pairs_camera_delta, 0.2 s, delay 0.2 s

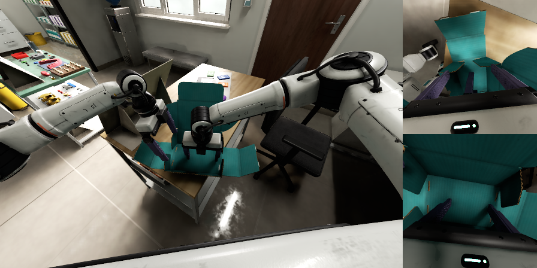R 4 102 592, 1 55 84, 100 7 -6, 112. L -127 37 540, 21 66 72, 13 -75 65, 128. Base. Head -7 50. Camera 1333, 0 -65 -76

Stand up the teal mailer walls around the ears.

R: position x=+2 y=-5 z=-5 rotation rx=-0.5 ry=+0.3 rz=+0.4 grip=-40 | L: position x=+0 y=+7 z=+10 rotation rx=+0.6 ry=-2.6 rz=+1.6 grip=-40 | base forward=+0 left=+0 turn_left=+0.0
